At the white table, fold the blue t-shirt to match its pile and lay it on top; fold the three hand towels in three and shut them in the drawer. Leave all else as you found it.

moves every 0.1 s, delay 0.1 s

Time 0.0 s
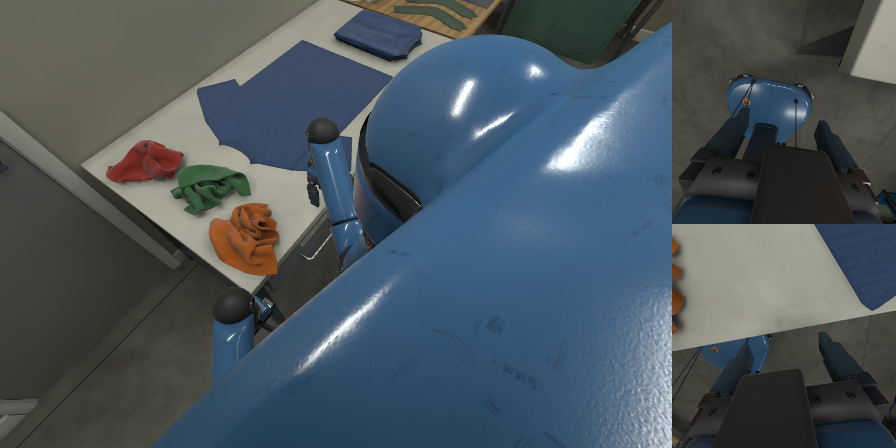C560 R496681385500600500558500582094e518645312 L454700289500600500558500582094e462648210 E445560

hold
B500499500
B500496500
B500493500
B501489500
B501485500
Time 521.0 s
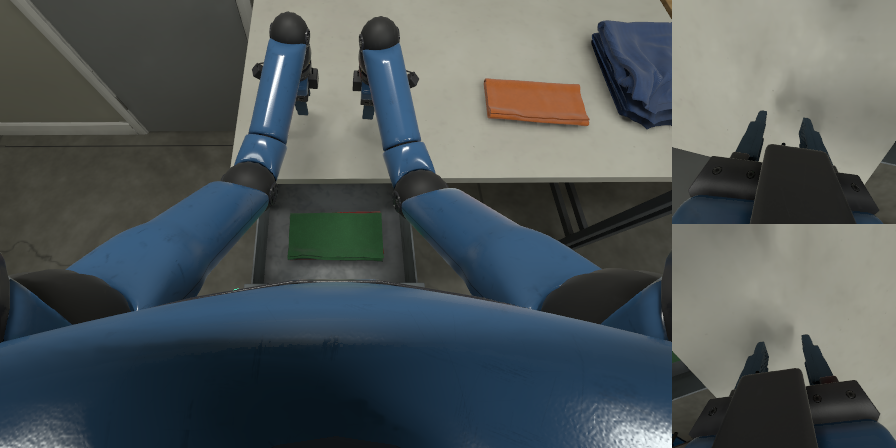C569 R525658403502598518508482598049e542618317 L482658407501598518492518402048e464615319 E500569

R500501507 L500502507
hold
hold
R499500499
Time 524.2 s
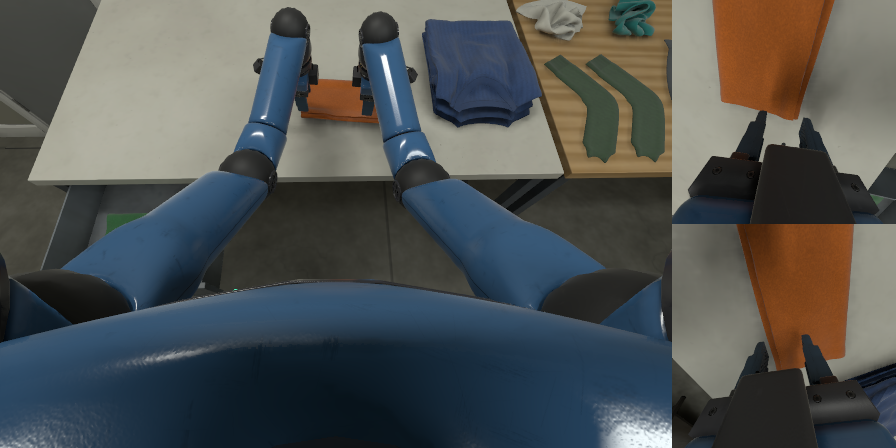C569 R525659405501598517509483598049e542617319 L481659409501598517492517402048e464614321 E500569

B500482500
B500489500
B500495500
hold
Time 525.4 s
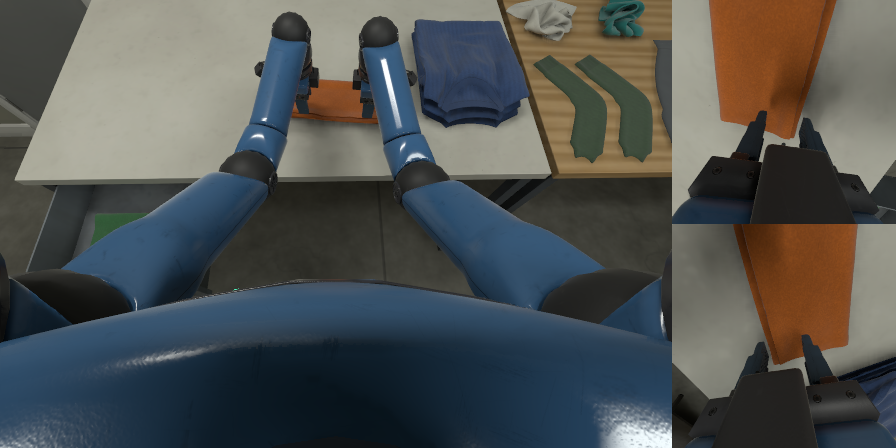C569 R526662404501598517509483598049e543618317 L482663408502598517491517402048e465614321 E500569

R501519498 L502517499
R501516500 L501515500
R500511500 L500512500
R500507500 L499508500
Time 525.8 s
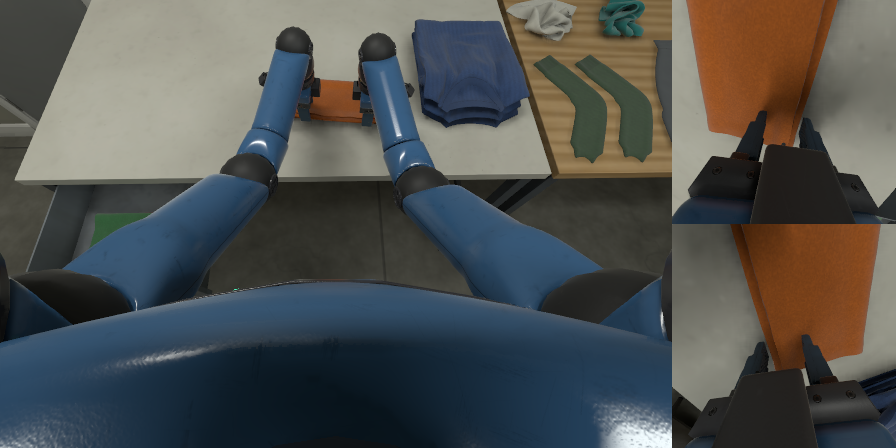C569 R526670404501598517510483598049e543619316 L482670408502599517490517402048e465615320 E500569

R500504499
hold
R500500500500500500497
R500500500500500500508
L500500500
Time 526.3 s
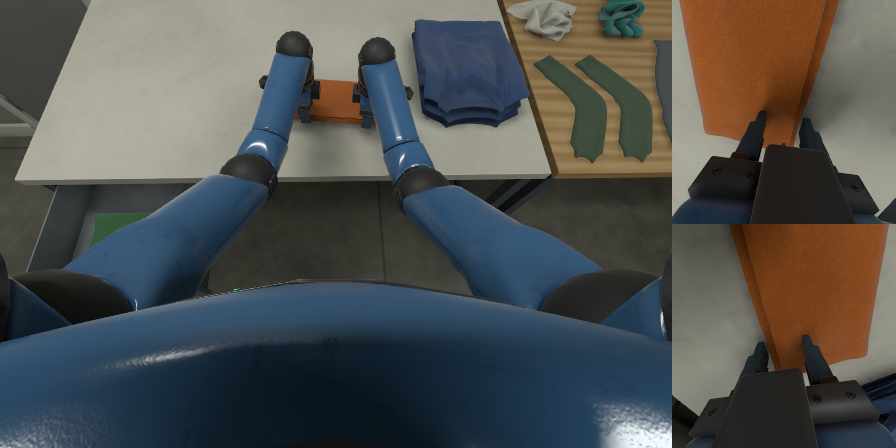C569 R526671404501598517510483598049e543619316 L482671408502598517491517402048e464615320 E500569

hold
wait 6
L499500500
hold
hold
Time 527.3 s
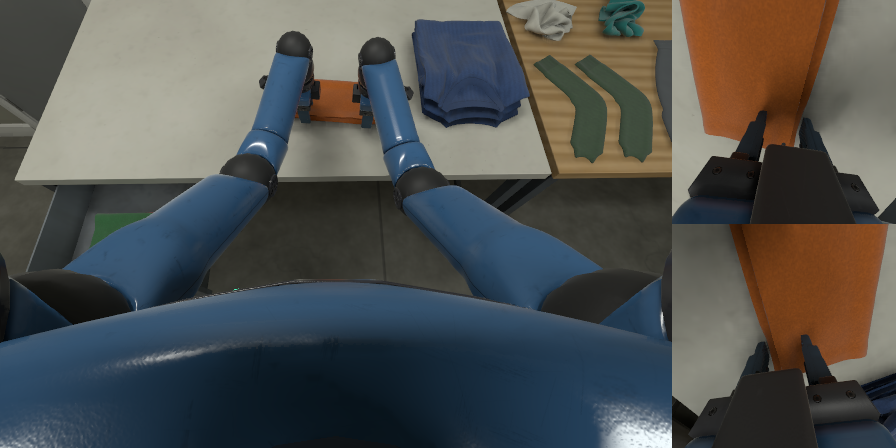C569 R526671404501598517510483598048e543619316 L482671408502598517491517402048e464615320 E500569

hold
R500501500
R500503500 L500501500
R500504501 L500502500
R500505501 L500502500
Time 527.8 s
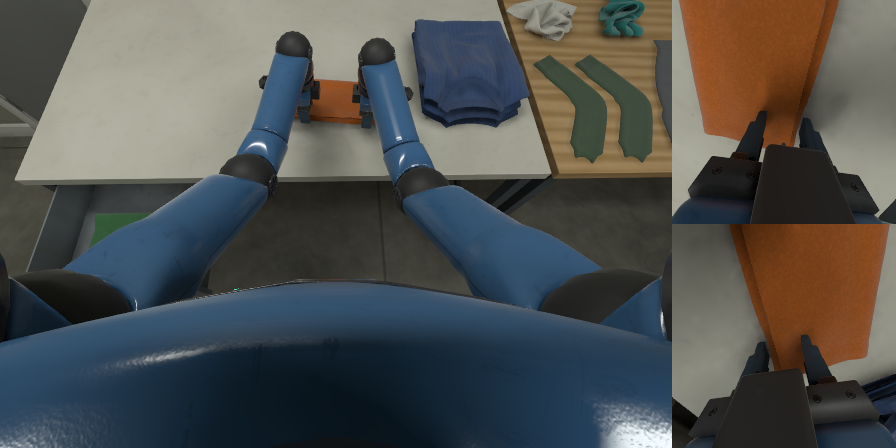C569 R526672404501598517510482598048e543619316 L482671408502598517491517402048e464615320 E500569

R500506501 L500502500
R500507501
R500507501500500500490 L500503502500500500490
R500507502500500500490 L500504503500500500490
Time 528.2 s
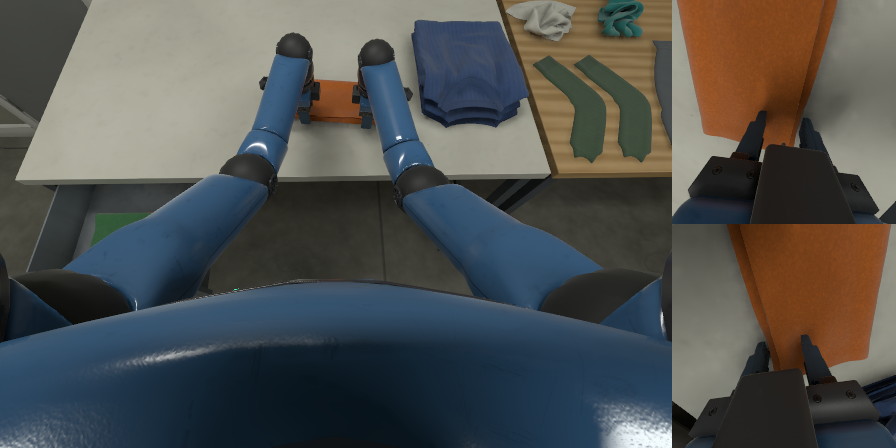C569 R526672405501598517510482598048e543619318 L482671409502598518491518402049e464615321 E500569

R500507503500500500490 L500503504499500500490
R501506504 L500503504
R501505503499500500490 L500503505
R501506503 L500504503500500500490
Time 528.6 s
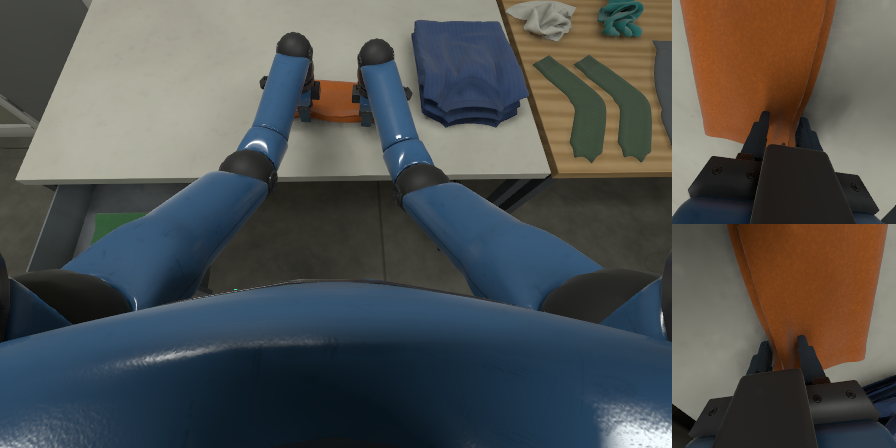C569 R526672406502598518510482598038e543618318 L482672410502598517491517402039e465613322 E500569

R501506503500500500490 L500504503500500500490
R501506503 L500505502499500501490
R501506504 L500505503499500501490
R501506502498500500490 L500506502499500500490
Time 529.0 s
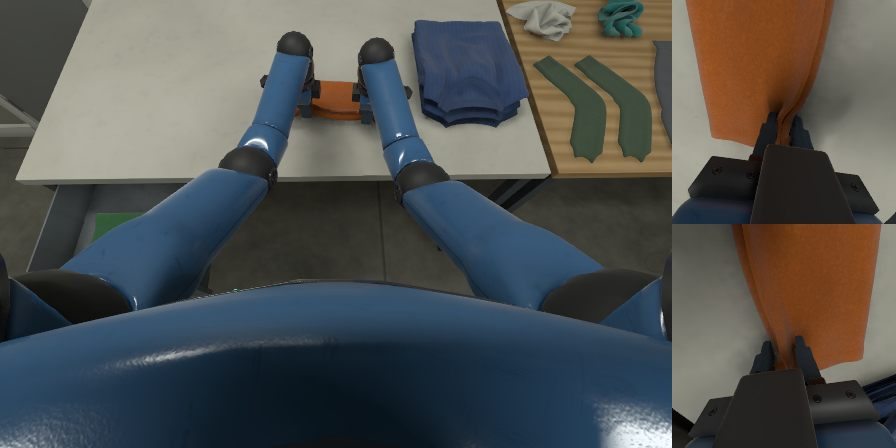C569 R526672407501598519510481598029e543617319 L482672412501598518490518402021e465612323 E500569

R501506502499500500490 L500505502499500500490
R501507502499500500490 L500506502499500500492
R501508502498500500490 L500506503499500500492
R502508502498500499492 L499505503499500500493
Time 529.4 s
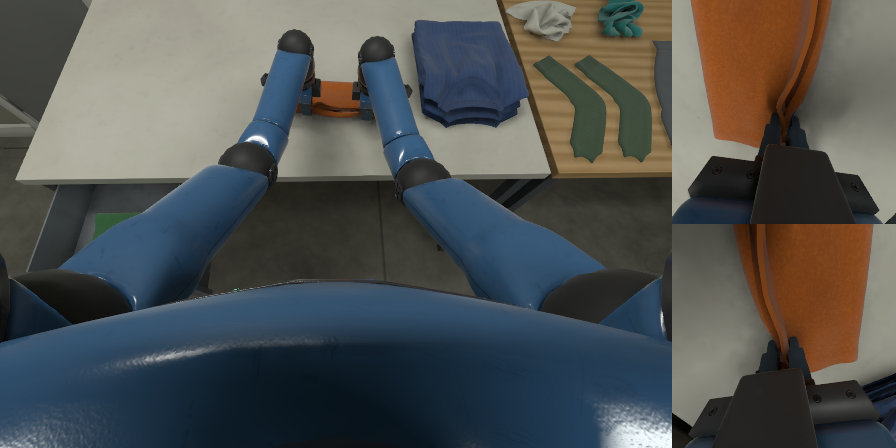C569 R526672409501598519510481598016e543616320 L483672413502598518490518402014e465610325 E500569

R502508502498500499492 L499506503499500500493
R502508501499500500493 L499506502499500500494
R502508500499500500493
R502508500498500499493
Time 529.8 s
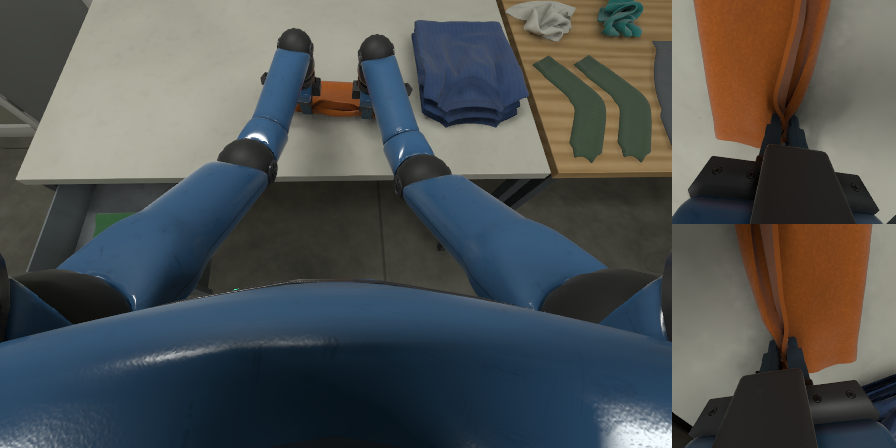C569 R526672409501598519510481598014e543616321 L483671413502598518490518402013e465610325 E500569

R502509501
hold
hold
R502509500
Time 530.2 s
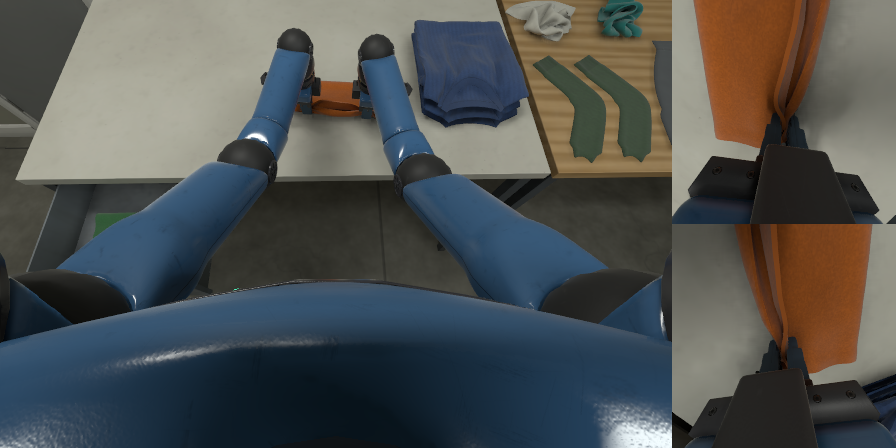C569 R526672409501598518509482598014e543615321 L483671413502598518490518402013e465610325 E500569

L500506502499500501500
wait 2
L499506501
hold
R502508500499500500500
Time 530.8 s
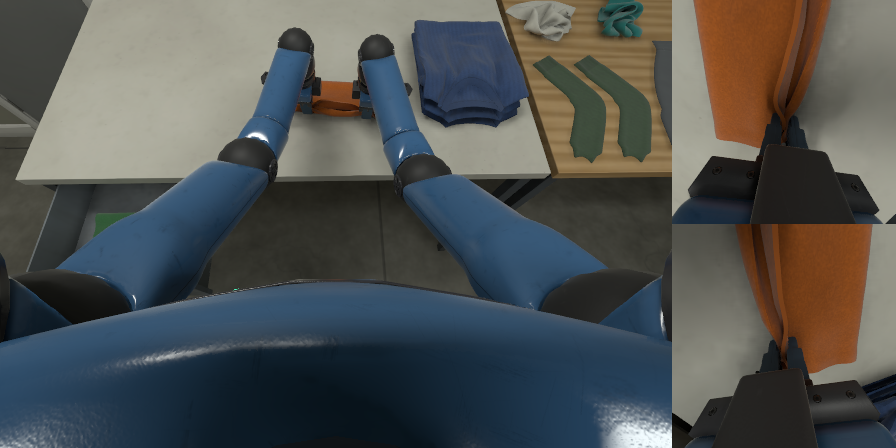C569 R526672409501598518509482598014e543615321 L483671413502598518490518402013e465609325 E500569

R502503500501500499500 L499501501501500500500
R502497499502501499500 L499495500503500500500
R501488497504501499494 L499487499506500500500
R501479496507500499494 L500479497508500499500
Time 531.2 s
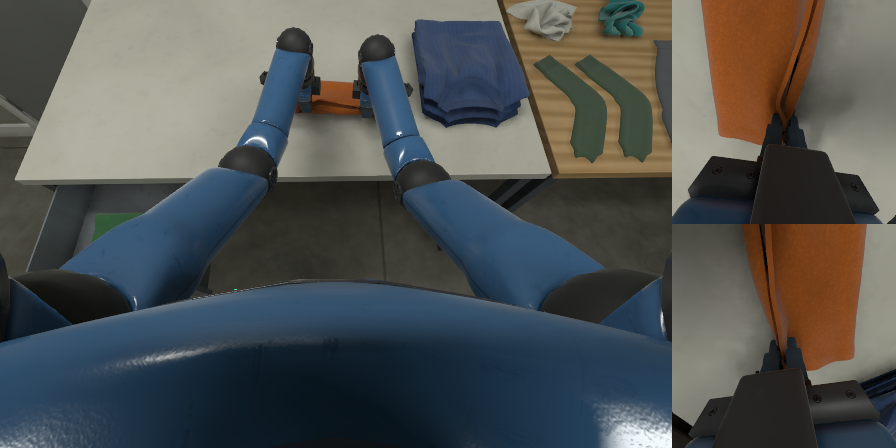C569 R526669408502597522510478597011e543619316 L482668412502597523490523403011e465614320 E500569

R501474494508500498494 L500475494508500499500
R501472494508500498500 L499473493508500499500
R501473494508499499500 L499473494508499499500
R500475494508499499500 L499475494508499500500
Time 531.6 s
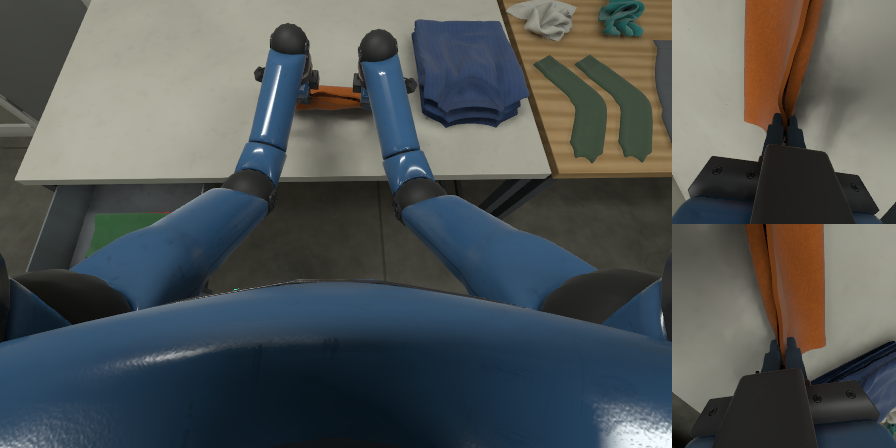C569 R526657406503594534509466594010e543624311 L482657410504594535491535407009e464622314 E500569

R500477494508499499500 L499476493507499500500
R500478493508499499500 L498477491507498500500
R500479491507499499500 L498479489507498500500
R500480490506498499500 L499480487506498500500
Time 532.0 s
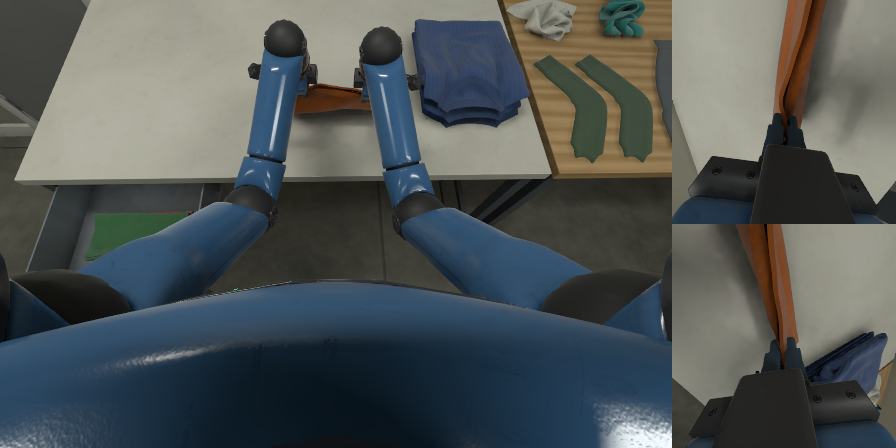C569 R526647402503589545507455589010e543628306 L482647406503589545493545411009e463627308 E500569

R500481488506498499500 L498481485506498500500
R500482487506498500500 L498483482506497500500
R499484485506497500500 L498484481505497500500
R499485484506497499500 L498485479505497500500
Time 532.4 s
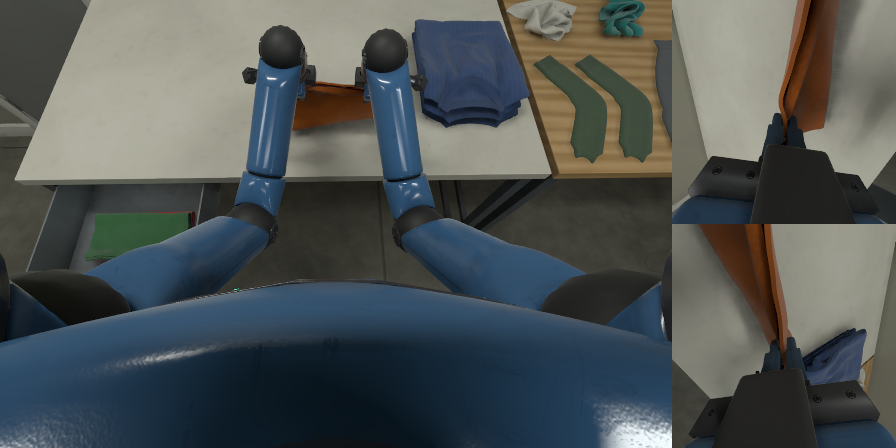C569 R526639396501585552504448585010e544632301 L482639398502585553497553415009e463631302 E500569

R499487485505497499500 L498487480505497500500
R499490486503497499500 L498490481504496500500
R500493489503497500500 L499493486
R500496492 L499496490501498500500
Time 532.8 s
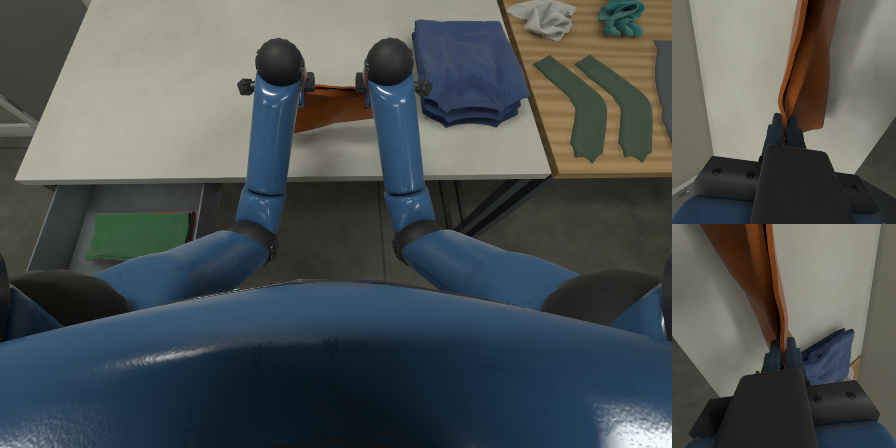C569 R525635390499582557500443582010e544635296 L481634390500582558500558418009e463635296 E500569

L499498495
hold
hold
hold
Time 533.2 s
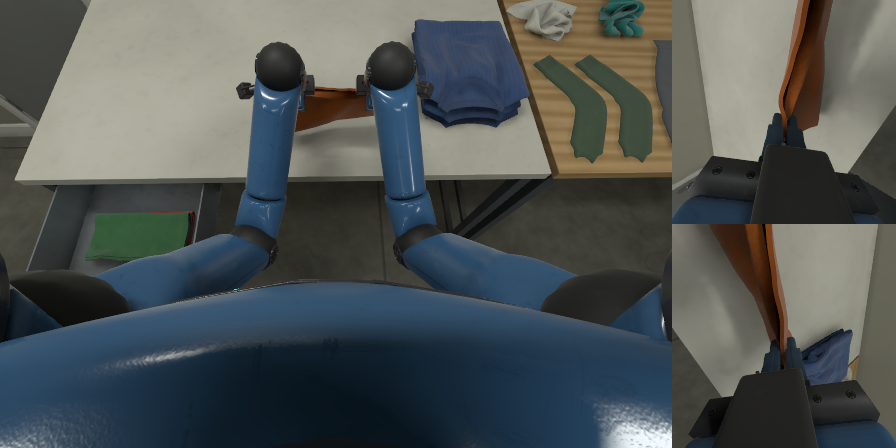C569 R525634389499582557500443582010e544635295 L481634389499581558501558419009e463635295 E500569

R501499500
hold
hold
hold
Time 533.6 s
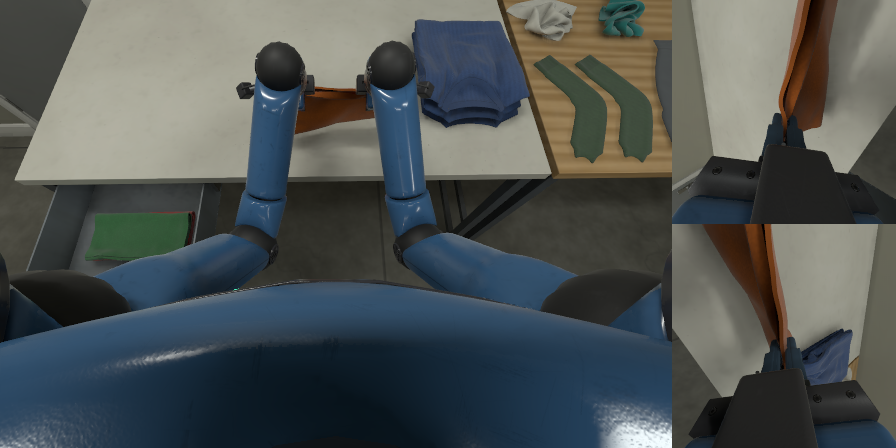C569 R525634389499582557500443582010e544635295 L481634389499582558501558419009e463635295 E500569

hold
hold
hold
hold
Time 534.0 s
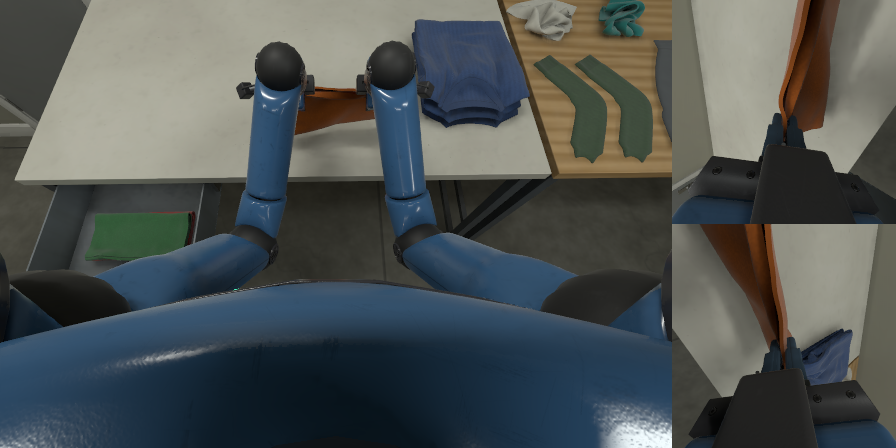C569 R525634389499582557500443582010e544635295 L481634389499582558501558418009e463635295 E500569

hold
hold
hold
hold
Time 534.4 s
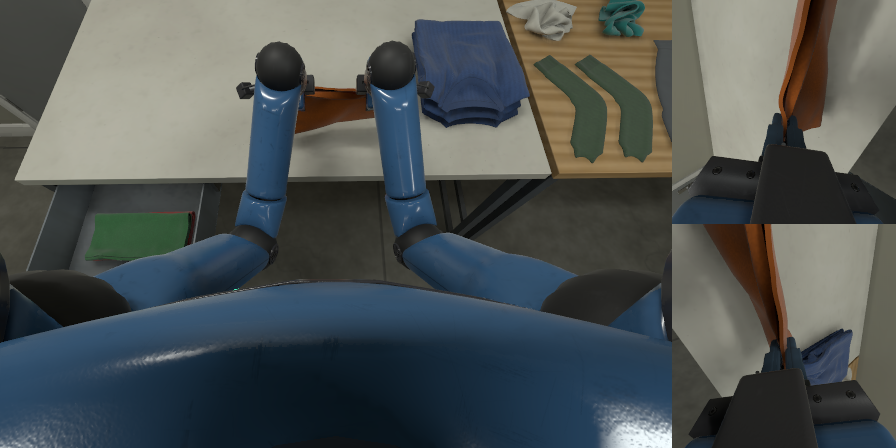C569 R525634389499582557500443582010e544635295 L481634389499582558501558418009e463635295 E500569

hold
hold
hold
hold
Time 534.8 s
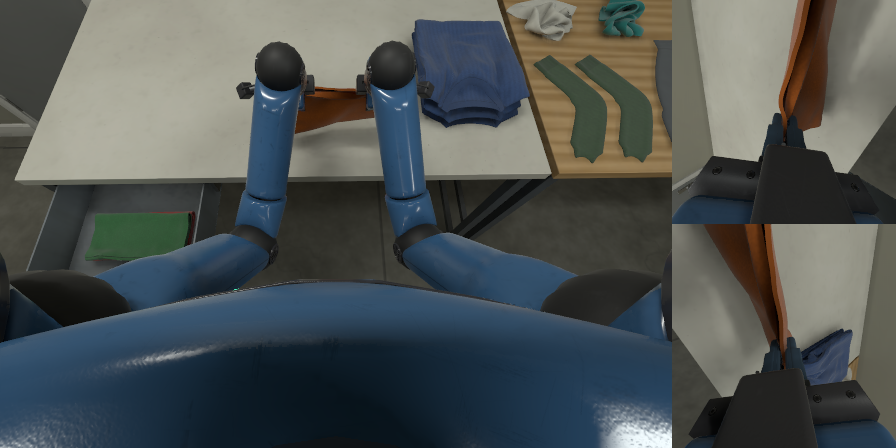C569 R525634389499582557500443582010e544635295 L481634389499582558501558418009e463635295 E500569

hold
hold
hold
hold
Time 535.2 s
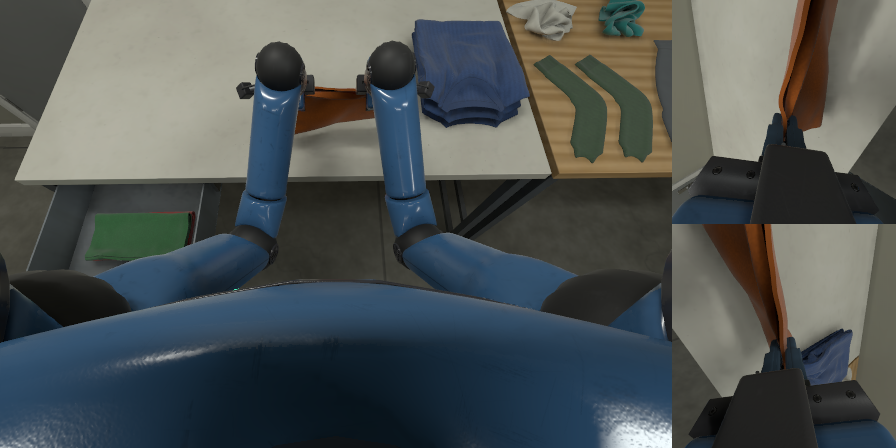C569 R525634389499582557500443582010e544635295 L481634389499582558501558418009e463635295 E500569

hold
B500503500
B500508500
B500514500
B500521500
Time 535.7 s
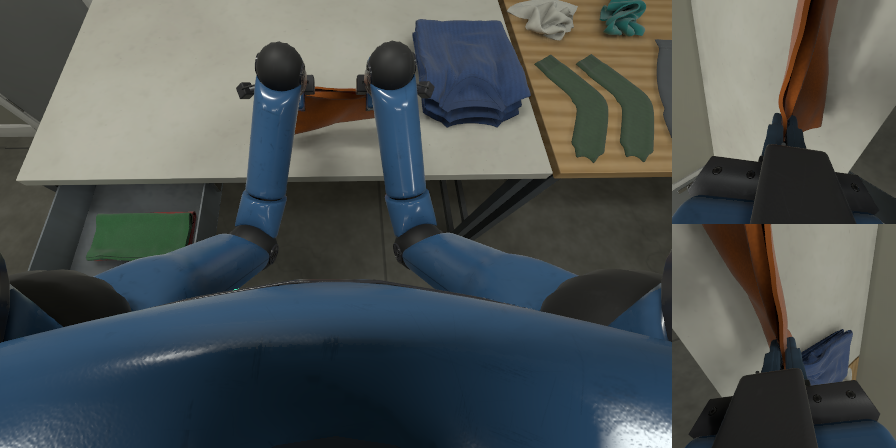C569 R525634389499582557500443582010e542635295 L481634389499582558501558418009e461635295 E500569

B500528500
B500533500
B500538500
B500544500
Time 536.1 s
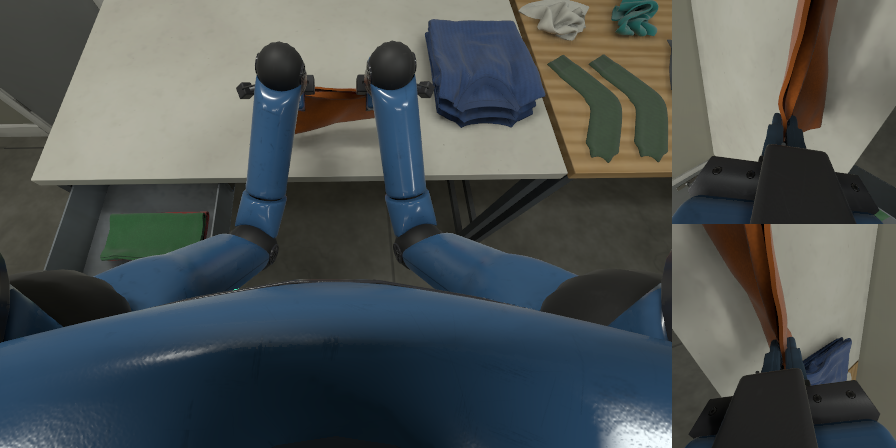C569 R525634389499582557500443582010e542635295 L481634389499582558501558418009e461635295 E500569

B500549500
B500552500
B500556500
B500560500
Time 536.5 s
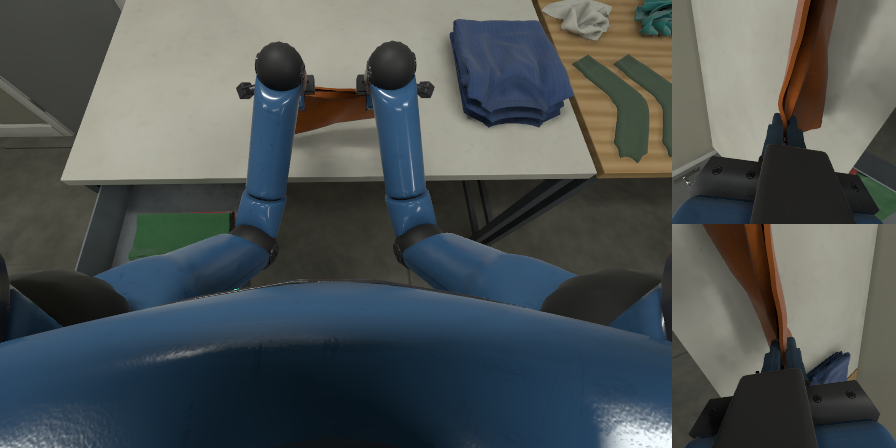C569 R525634389499582557500443582010e541635295 L481634389499582558501558418009e460635295 E500569

B501563500
B501564500
B500565500
B500566500
